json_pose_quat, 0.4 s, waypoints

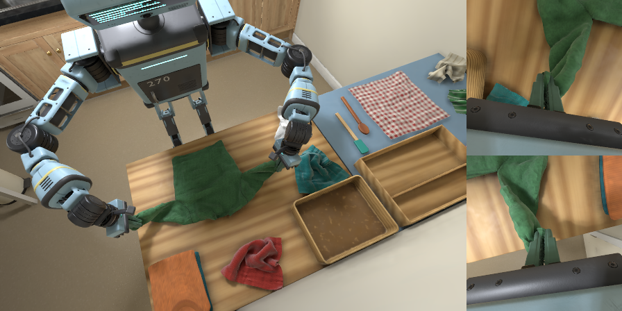R 595 -299 897, 8 25 -96, 100 -3 8, 4. L 595 276 890, 8 -24 -97, -100 -3 -8, 4. Base. Camera 888 6 1704, -45 13 -88, 37 93 -5
{"right": {"position": [0.595, -0.299, 0.897], "rotation": [0.062, -0.708, -0.693, -0.120], "gripper": 0.004}, "left": {"position": [0.595, 0.276, 0.890], "rotation": [0.059, 0.708, -0.694, 0.116], "gripper": 0.004}, "base": [0.000, 0.000, 0.000]}

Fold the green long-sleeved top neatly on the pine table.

{"right": {"position": [0.586, -0.300, 0.894], "rotation": [0.060, -0.702, -0.699, -0.122], "gripper": 0.006}, "left": {"position": [0.588, 0.277, 0.887], "rotation": [0.059, 0.703, -0.699, 0.115], "gripper": 0.001}}
